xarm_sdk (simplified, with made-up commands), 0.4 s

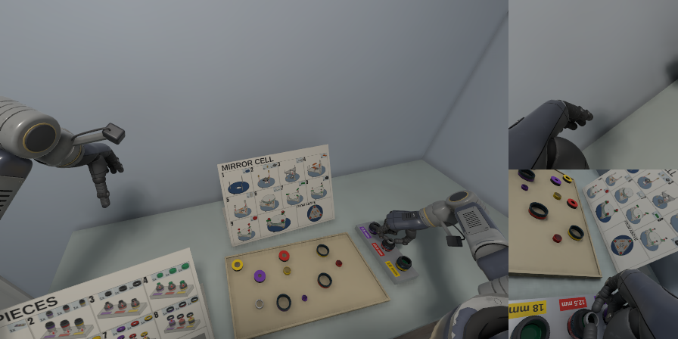R 426 -566 61, 0 0 -100, 62 79 0, 7, tips 17 31 107, 18 61 109, 6 45 64, -10 42 57, -22 41 52. L 568 209 365, 0 0 -100, -100 0 0, 96, tips 15 12 123, 21 -106 124, 4 -106 125, -13 -107 122, -28 -104 102. Base. Camera 117 -22 717, 75 -19 -63, -24 -97 0
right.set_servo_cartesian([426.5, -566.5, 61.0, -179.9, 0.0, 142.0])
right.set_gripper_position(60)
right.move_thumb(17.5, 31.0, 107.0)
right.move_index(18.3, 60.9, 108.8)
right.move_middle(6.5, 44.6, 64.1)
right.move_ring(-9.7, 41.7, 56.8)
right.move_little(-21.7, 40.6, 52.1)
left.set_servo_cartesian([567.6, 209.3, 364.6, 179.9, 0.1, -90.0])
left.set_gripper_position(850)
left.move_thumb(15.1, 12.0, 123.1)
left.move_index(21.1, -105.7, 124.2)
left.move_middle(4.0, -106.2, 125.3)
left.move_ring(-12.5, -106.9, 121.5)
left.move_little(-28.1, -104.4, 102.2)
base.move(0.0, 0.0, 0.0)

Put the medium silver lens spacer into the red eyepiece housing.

right.set_servo_cartesian([427.0, -566.4, 55.1, -179.9, 0.0, 142.1])
right.set_gripper_position(0)
right.move_thumb(18.1, 34.0, 104.9)
right.move_index(19.1, 55.7, 105.5)
right.move_middle(6.5, 44.6, 64.0)
right.move_ring(-9.8, 41.8, 56.4)
right.move_little(-21.4, 40.7, 52.2)
left.set_servo_cartesian([567.5, 209.2, 364.6, 179.9, 0.0, -90.0])
base.move(0.0, 0.1, 0.0)
